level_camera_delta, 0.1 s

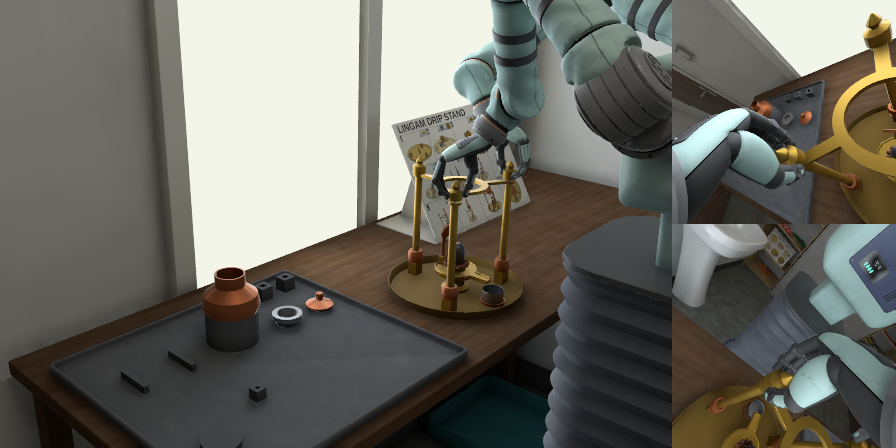R 348 448 1460, 0 100 1, 64 1 -77, 19, tips 13 23 104, 20 55 105, 6 56 105. L 220 449 1329, 0 100 -1, 100 0 2, 20, tips 13 -22 104, 20 -55 105, 6 -55 105. Base. Camera 698, 0 36 93, 100 0 0

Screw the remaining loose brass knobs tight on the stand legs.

R500499500499540501485t501507498i500498500m500494499 L500499500500539500485t501489497i499507498m500506498 B500500500
